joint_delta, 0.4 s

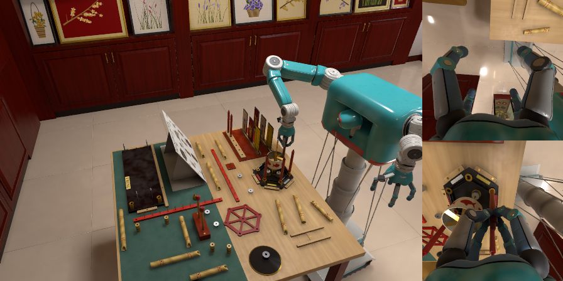R joints 92 57 -101 125 -92 64 136, 344 -189 171, -2 0 -100, -63 78 1, 6, tips 0 -9 123, 10 0 123, 0 11 123, -10 0 122. L joints 97 106 -85 128 -69 88 -7, 313 403 343, -1 -1 -100, 67 -74 0, 106, tips 0 60 123, 59 0 123, 0 -60 124, -60 0 123. Torso joints 526. Base. Camera 1228 865 1178, -31 -74 -59, -92 40 -2

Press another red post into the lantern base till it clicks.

R509502493503509497499494t500522484i470500475m500469475r529500477 L500500500501500500500501t500500500i500500500r500500500 B500500500
